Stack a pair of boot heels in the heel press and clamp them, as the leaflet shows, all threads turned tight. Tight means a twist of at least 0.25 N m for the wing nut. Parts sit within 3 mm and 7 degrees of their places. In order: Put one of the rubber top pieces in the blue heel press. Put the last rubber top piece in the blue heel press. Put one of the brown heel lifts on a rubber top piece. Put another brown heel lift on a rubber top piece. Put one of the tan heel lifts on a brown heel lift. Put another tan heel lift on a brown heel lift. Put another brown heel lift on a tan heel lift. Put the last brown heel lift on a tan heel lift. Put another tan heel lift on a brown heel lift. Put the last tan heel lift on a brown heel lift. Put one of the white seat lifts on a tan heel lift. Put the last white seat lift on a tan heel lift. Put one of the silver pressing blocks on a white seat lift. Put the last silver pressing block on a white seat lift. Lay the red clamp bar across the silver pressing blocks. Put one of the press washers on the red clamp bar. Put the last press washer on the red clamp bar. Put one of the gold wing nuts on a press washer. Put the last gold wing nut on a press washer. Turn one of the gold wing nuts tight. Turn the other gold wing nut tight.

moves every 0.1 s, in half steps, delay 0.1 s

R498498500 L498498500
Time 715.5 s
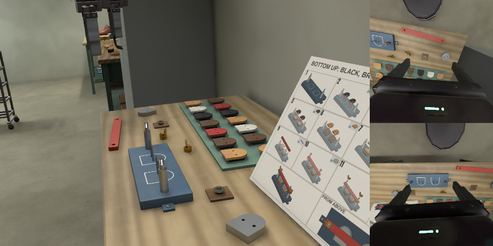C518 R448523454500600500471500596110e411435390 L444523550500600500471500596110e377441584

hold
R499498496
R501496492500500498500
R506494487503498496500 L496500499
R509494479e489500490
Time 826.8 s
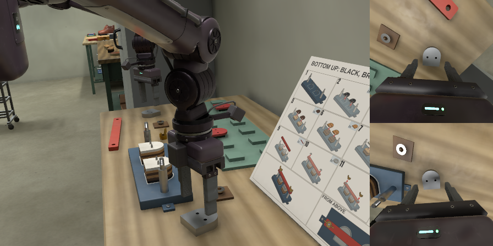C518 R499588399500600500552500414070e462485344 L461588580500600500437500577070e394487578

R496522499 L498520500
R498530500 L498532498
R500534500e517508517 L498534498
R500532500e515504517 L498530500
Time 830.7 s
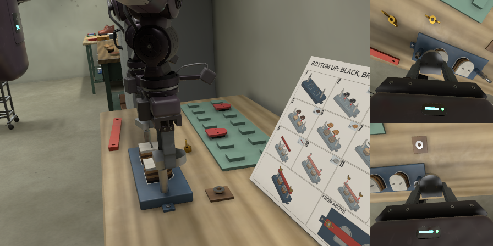C518 R485571412500600501522501402054e464480346 L470573472500600501541501409053e443469534

L499520469500530500500
L497520491498510500500
L498512500
hold
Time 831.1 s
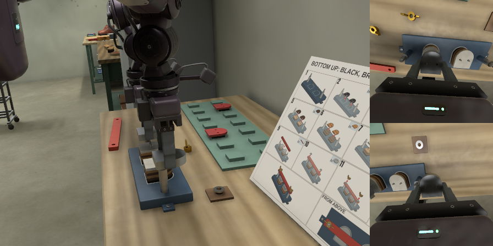C518 R485571412500600500522500402054e464480346 L471577466500600500521500402053e447471526

hold
hold
L498498502
hold
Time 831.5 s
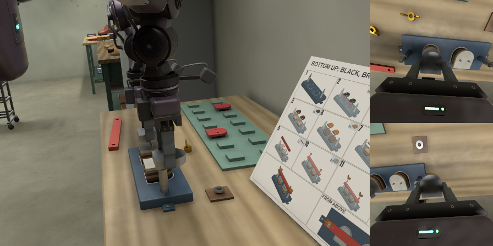C518 R485571412500600500522500402054e464480346 L471578466500600500522500402053e447471526

R497496504 L497500506
hold
L495498503
hold
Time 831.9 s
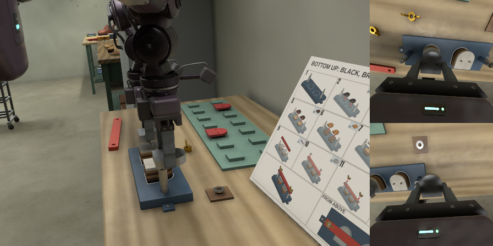C518 R485571412500600500522500402054e464480346 L471578467500600500522500402053e447471526

hold
L498504502
L496510501
L496512501
L498512502
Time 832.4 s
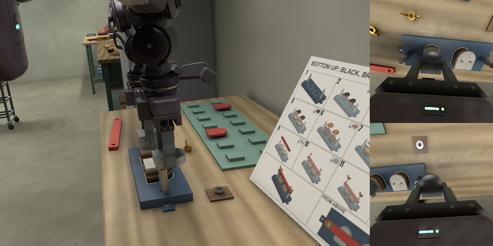C518 R485571412500600500522500402054e464480346 L471579467500600500522500402053e447472526

L498512502
L496512501
L498510502
L498510500500500500511
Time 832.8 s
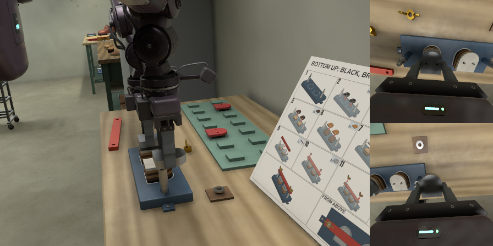C518 R485571412500600500522500402054e464480346 L471582467500600500522500402053e448474526

hold
hold
hold
L497496504
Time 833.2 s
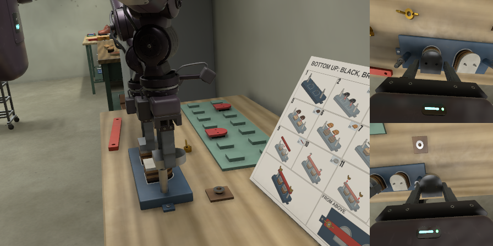C518 R485571412500600500522500402054e464480346 L471584466500600500522500402064e448475525

L497482504
L495466503
L492450509500506498500
R495496505 L487444520500516498482
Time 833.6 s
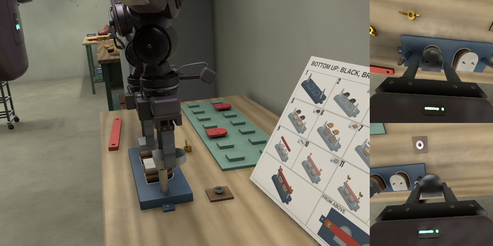C518 R485571412500600500522500402054e464480346 L471580467500600500522500402064e447473526

R491496517 L471464550500538500500
R486498534498500500500 L456486580500560502500e461462563
R480498560 L445498602500576502500e449462575
R473498579e548488567 L438500616500584500500e436466581
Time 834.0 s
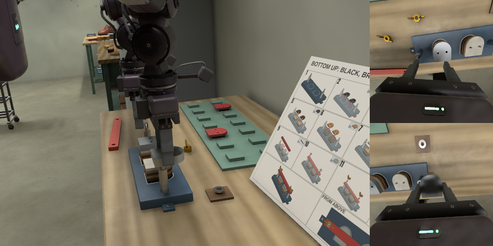C518 R484571416500600500522500402054e467479349 L465572477500600500493500400064e441464536

R470498586e547474583 L436502619500588500500e425480589
R470498584e543478586 L436502615500590500500e413516599
R476508569e533496572 L437502613502588500500e398528601
R482522548e521510554 L439502610502584500500e391518581
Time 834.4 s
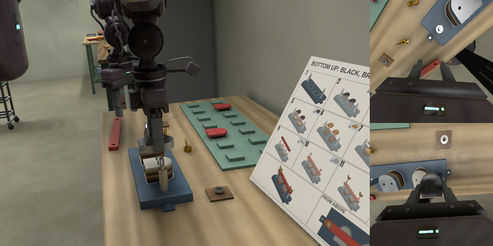C518 R478571434500600499522499402054e477475366 L452573503501600500433500426046e423461558

R488526526 L445500598502578500500e385528570
R494524509 L452500585502570502500e386550562
R498514500 L466502557502548502500e421546538
R500504498 L481502529502524500500e461524516
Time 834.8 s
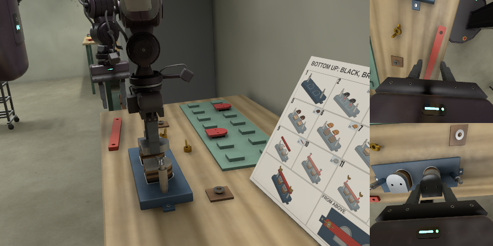C518 R476577442500600499522499402054e481478375 L440573526501600500403500477046e397469575

L492500509502510500500e489510504
hold
L500498498
L500498500500500500500
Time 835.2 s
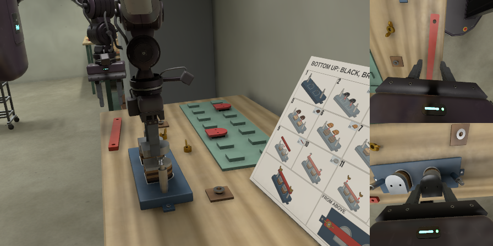C518 R476578442500600500522500402054e481478375 L437574530500600500401500488046e391472577

L498498500
hold
hold
R499498496 L499498496
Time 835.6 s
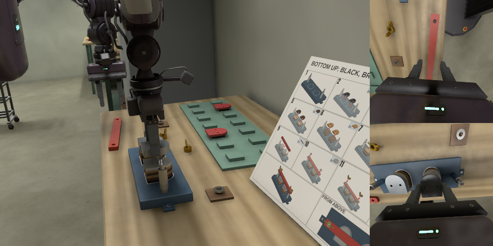C518 R476578442500600500522500402054e481478375 L437573530500600500401500488046e391472577

R501498496
hold
R498498498 L498498498
hold
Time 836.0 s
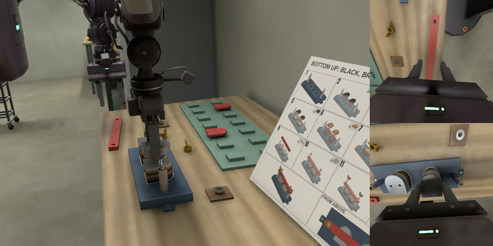C518 R476578441500600500522500402054e481478375 L437573529500600500401500488046e391472577

hold
R498504498 L498516498
R498508498 L498534498e514526502
R498510498 L498544500e512540504
R498510498 L498548500e512540502
